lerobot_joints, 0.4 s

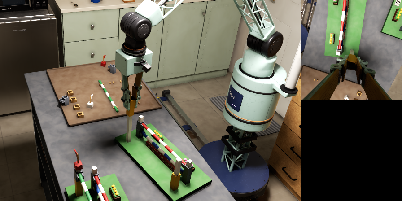R joints -14 39 82 0 59 -88, 874 213 231, 0 0 -100, 98 21 0, 23. Torso joints 155. Base. Camera 1380 1344 1122, -38 -72 -58, -91 41 9
{"j1.pos": -14.2, "j2.pos": 39.4, "j3.pos": 82.1, "j4.pos": -0.2, "j5.pos": 58.7, "j6.pos": -87.8, "grip.pos": 13, "t1.pos": 155.0, "forward.pos": 0.0, "left.pos": 0.0, "turn_left.pos": 0.0}

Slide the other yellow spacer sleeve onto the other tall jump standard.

{"j1.pos": -14.2, "j2.pos": 41.6, "j3.pos": 84.3, "j4.pos": -0.2, "j5.pos": 54.3, "j6.pos": -87.8, "grip.pos": 8, "t1.pos": 155.0, "forward.pos": -0.1, "left.pos": 0.0, "turn_left.pos": 0.0}
